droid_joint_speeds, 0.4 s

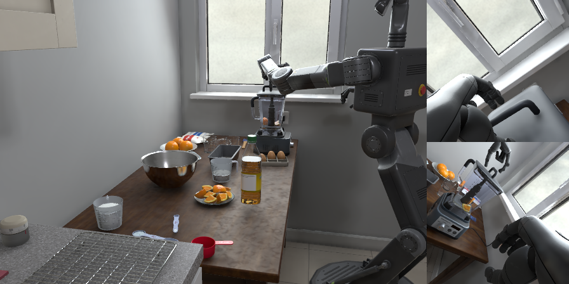R joints -20 55 14 139 41 -47 11, 388 -290 297, 46 4 -89, 81 38 44, 31, tips 15 23 124, 21 70 126, 4 70 125, -13 71 121, -27 72 109. L joints 77 7 -55 44 83 -45 -29, 703 -36 389, 27 -34 -90, -58 69 -44, 54, tips 15 -3 124, 23 -72 126, 6 -72 126, -10 -40 66, -21 -40 59. Torso joints 392. Base. Camera -844 1487 653, 78 -57 -26, -59 -81 -1

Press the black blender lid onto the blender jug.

[0.00, 0.00, 0.00, -0.01, 0.00, 0.01, 0.00, 0.68, 0.000, 0.000, 0.000, 0.000, 0.000, 0.000, 0.000, 0.000, 0.000, 0.000, 0.000, 0.000, 0.000, 0.000, 0.000, 0.16, 0.16, -0.04, 0.25, 0.00, -0.16, 0.25, 0.62, 0.002, -0.053, 0.000, 0.000, 0.000, 0.000, 0.000, 0.000, 0.000, 0.000, 0.000, 0.000, 0.000, 0.000, 0.000, 0.001, 0.000, 0.000, 0.000]
